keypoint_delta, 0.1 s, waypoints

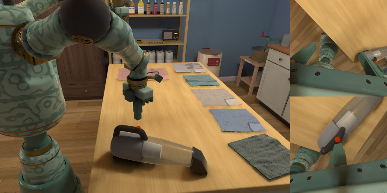R -24 405 648, 0 100 0, 67 0 -74, 0. L -127 183 1038, 0 100 0, 67 0 -74, 110. Camera 609, 0 45 89, 100 -1 0

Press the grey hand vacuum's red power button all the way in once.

R499510501499500500499500500 L500500500
